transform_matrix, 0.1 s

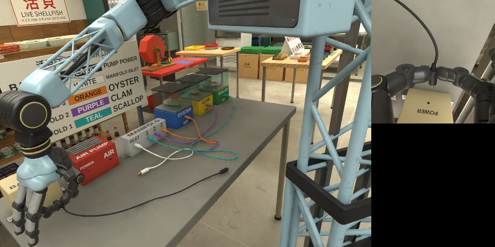R 214 651 84, 9 1 -100, -66 75 -5, 5, tips 0 -15 157, 30 94 176, 0 14 160, -30 94 177. Base. Camera -368 440 517, 89 -22 -41, -28 -96 -8
matrix: -0.745 -0.661 0.089 0.214 -0.663 0.749 0.012 0.651 -0.075 -0.050 -0.996 0.084; gripper: 0.005; thumb: 0.000 -0.015 0.157; index: 0.030 0.094 0.176; middle: 0.000 0.014 0.160; ring: -0.030 0.094 0.177
base: 0.000 0.000 0.000

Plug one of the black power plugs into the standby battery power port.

matrix: -0.789 -0.604 0.111 0.253 -0.608 0.794 0.000 0.685 -0.088 -0.067 -0.994 0.059; gripper: 0.000; thumb: 0.000 0.005 0.143; middle: 0.000 -0.017 0.138; ring: -0.030 0.093 0.177
base: 0.000 0.000 0.001
